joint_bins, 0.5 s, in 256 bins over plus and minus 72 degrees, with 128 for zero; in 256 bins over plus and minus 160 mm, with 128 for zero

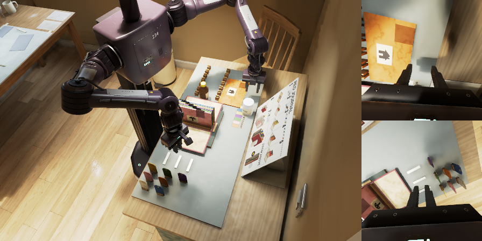R joints 122 41 -129 113 -66 16 -23, 449 -197 198, 0 -1 -100, 0 -100 1, 14. L joints 98 67 -123 100 -64 -2 59, 436 375 70, 1 0 -100, 89 45 1, 46. Torso joints 822. Base. Camera 961 -565 1185, -48 39 -79, 72 69 -10

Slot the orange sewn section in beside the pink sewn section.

128 128 128 128 128 128 128 32 127 126 128 124 129 130 118 106 128 128 128 128
